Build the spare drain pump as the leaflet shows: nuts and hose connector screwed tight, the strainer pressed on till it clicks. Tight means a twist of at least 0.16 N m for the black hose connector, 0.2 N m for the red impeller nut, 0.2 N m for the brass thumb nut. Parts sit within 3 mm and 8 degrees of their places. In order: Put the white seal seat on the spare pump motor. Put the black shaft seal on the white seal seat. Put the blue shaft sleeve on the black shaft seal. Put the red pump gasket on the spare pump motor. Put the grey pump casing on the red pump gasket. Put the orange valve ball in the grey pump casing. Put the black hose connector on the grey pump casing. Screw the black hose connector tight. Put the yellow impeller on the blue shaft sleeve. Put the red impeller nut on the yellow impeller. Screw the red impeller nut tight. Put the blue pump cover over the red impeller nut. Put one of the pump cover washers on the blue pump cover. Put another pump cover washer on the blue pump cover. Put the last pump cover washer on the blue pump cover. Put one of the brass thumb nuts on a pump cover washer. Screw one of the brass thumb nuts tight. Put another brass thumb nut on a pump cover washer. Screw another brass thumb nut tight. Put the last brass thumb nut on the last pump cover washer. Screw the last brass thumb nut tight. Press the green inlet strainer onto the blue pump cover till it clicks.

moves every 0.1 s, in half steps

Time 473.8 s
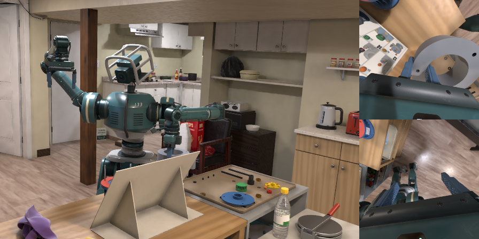C511 R358552693500600499400500506110e323529752 L495625645500600500525500597029e550574698

L442478477502538499500
L442478475500538500500
L444478476500538500500
L444478476500538500500
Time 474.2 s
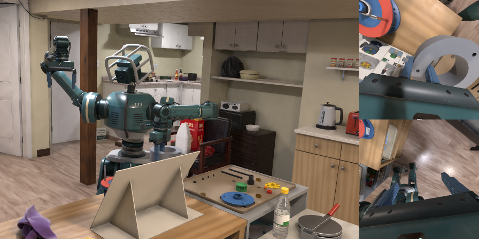C511 R358552693500600499400500506110e323529752 L482620640500600501552499585029e541571689

L442478477500538500500e449484465
L442478477500538500500e448480468
L442476475500538498500
L444478476500538498500
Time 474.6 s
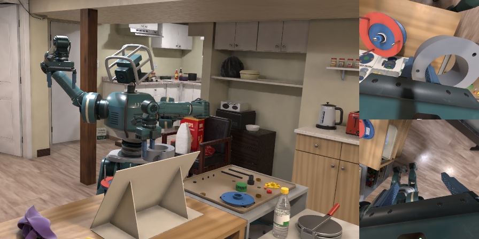C511 R358552693500600499400500506110e323529752 L470616634500600501574499567029e529568682

L444478476500538500500
L444478476498538500500
L442478475498538500500
L442478475500538498500
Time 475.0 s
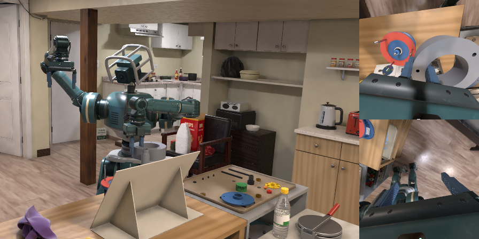C511 R358552693500600499400500506110e323529752 L458612629500600501590500543029e517567676

L442478475500538498500
L444478476498538500500
L446480478498538500500
L450482479498538500500
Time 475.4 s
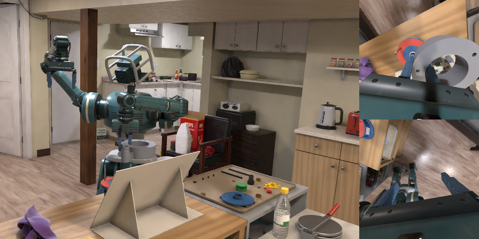C511 R358552693500600499400500506110e323529752 L446608624500600501599500515029e503566673

L453484480499538498500
L455486481499538498500
L455488481498536500500
L454490478498532500500
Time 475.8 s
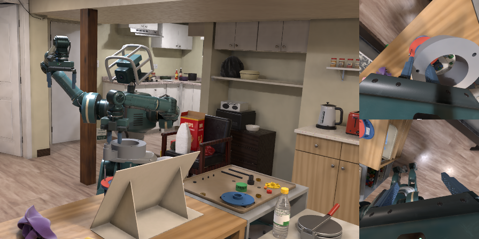C511 R358552693500600499400500506110e323529752 L436606619499600501599501487029e489565672

L455500481499522498500
L463512484500514498500
L480526491
L495534497498502500500
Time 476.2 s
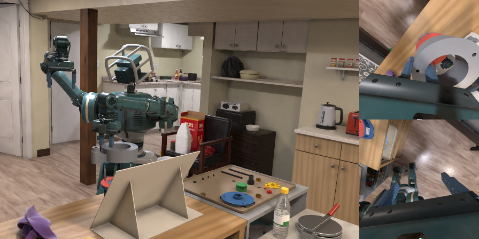C511 R358552693500600499400500506110e323529752 L429610616500600501597501478029e476567673

L500530500
L502522500
L500516500
L500512500499500498500
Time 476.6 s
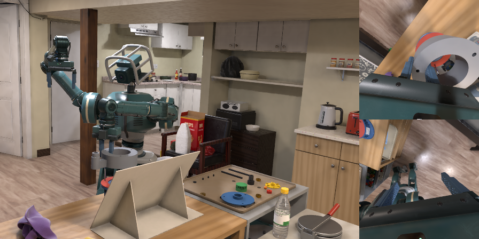C511 R358552693500600499400500506110e323529752 L429615616500600501597501477029e479570672

L500506502
hold
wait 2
L502496500499500498500
hold
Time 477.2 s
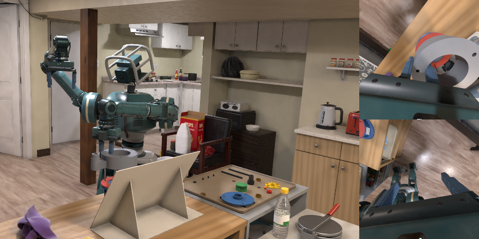C511 R358552693500600499400500506110e323529752 L429616616500600500597500477029e479571672

hold
L500498500
hold
L500500502
L500502502
L502506500
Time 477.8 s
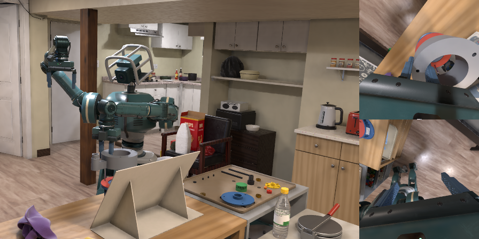C511 R358552693500600499400500506110e323529752 L429616617500600500597500477029e479571672

L502508500
L500508500
L500508500498502500500
L500508500
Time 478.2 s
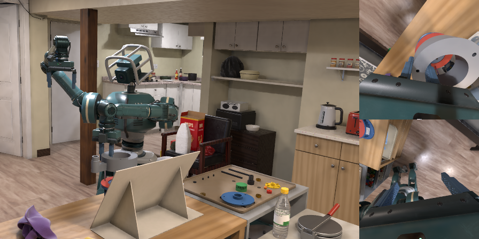C511 R358552693500600499400500506110e323529752 L429619617500600500597500477029e480572671

L502508500
hold
hold
hold
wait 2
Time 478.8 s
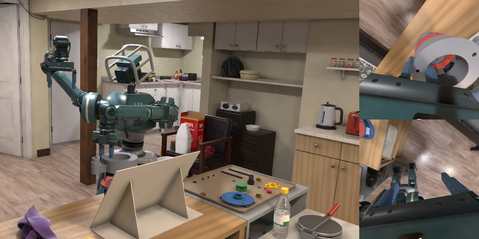C511 R358552693500600499400500506110e323529752 L429620617500600500597500477029e481573671

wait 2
L500510500
L500524500
L502534500
L502534500
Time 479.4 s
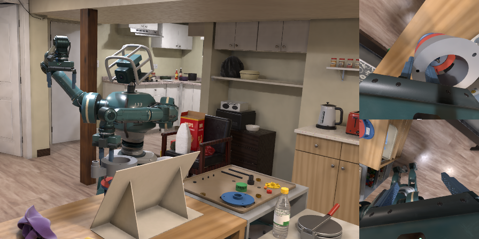C511 R358552693500600499400500506110e323529752 L429625617500600500597500477029e481575671

L502534500
L500534500
L500528500
L500522500
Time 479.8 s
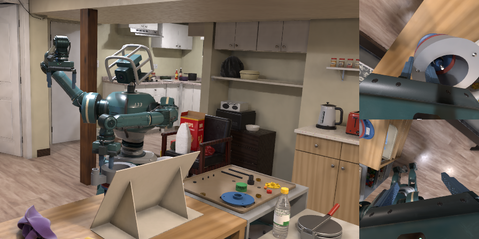C511 R358552693500600499400500506110e323529752 L429632617500600500597500477029e482579670

L502514500
L502508500
hold
L500500500
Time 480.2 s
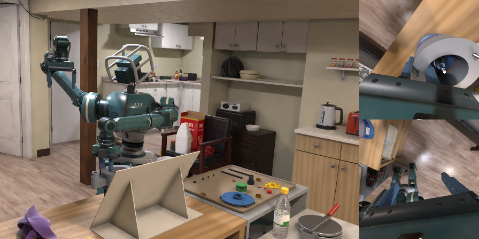C511 R358552693500600499400500506110e323529752 L429635617500600500597499477029e482580670

hold
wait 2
L502500500500500500514
L502500500500500500513
hold
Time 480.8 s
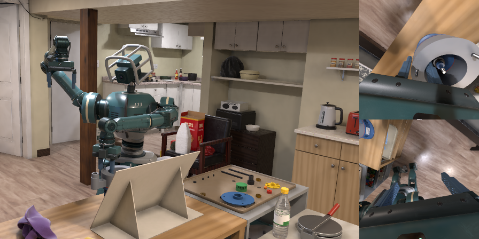C511 R358552693500600499400500506110e323529752 L430635617500600500597500477042e482580670

hold
L498488500
L500464500
L500438500
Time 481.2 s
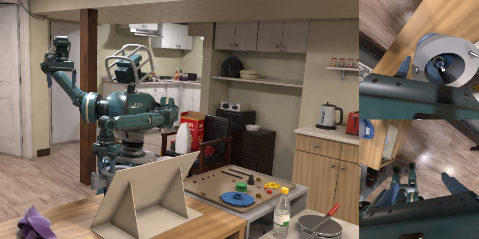C511 R358552693500600499400500506110e323529752 L430632617500600500597500477042e482578670

L500418500
L507416504500498500500
L523428508500492500500
L548452514502478500500
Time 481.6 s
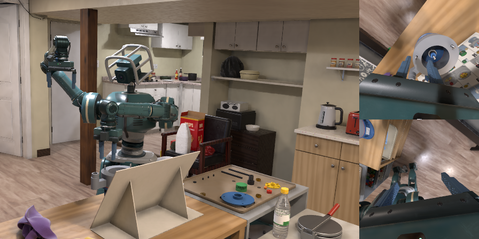C511 R358552693500600499400500506110e323529752 L432615617500600499598500479042e483570671

L573478522502458500500
L590498529502444500486
L599512533500440500500e616494515
L603518534500440500500
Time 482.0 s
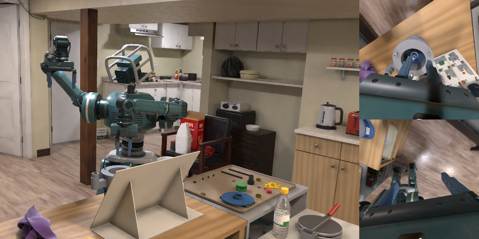C511 R358552693500600499400500506110e323529752 L449613623500600499599500516033e505568673

L603520534502440500500
L601520533502440500500
L603522534502440500500
L601522533502442500500
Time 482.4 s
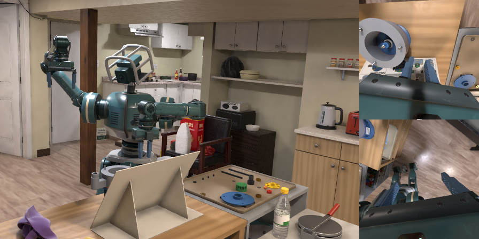C511 R358552693500600499400500506110e323529752 L471617630500600499582501557028e527570680

L601520533502442500500
L603520534502440500500
L601520532500440500500
L601520532500442500500e566510564
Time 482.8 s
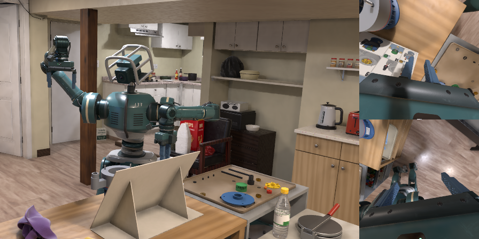C511 R358552693500600499400500506110e323529752 L493622637499600499550501587028e545573692

L601520533502442500500e563510569
L601518533502442500500
L603520534502440499500
L601520532500442498500
